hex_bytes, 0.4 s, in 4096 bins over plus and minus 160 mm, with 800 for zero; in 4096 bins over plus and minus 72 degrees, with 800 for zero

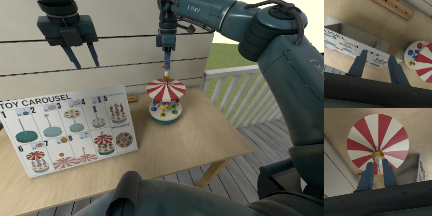R 22 191 493, 0 100 -1, 4 0 -100, 19. L -245 136 370, -11 97 23, 89 0 45, 44. Base. Head -14 42. Camera 498, 0 67 74, 100 0 0

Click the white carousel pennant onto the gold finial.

AC675F57F800800800D3180080080080080080098C800800800800800
